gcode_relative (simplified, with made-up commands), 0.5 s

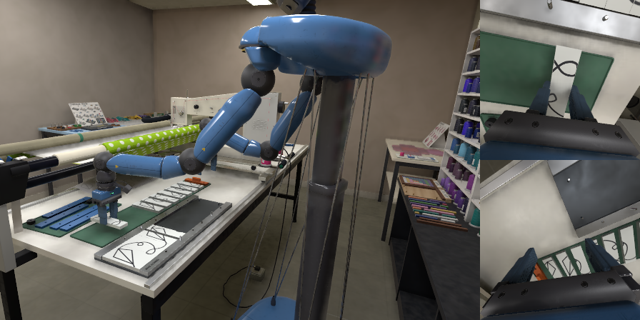R 491 28 997, 0 0 -100, 0 100 0, 94. L 514 532 903, 0 0 -100, -24 97 0, 38. Base. Camera -491 1052 1422, 58 -77 -25, -79 -61 5

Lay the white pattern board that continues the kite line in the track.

T2 G91 G1 X-93.2 Y-91.7 Z14.3 A-0.2 B0.0 C0.5 S30.0
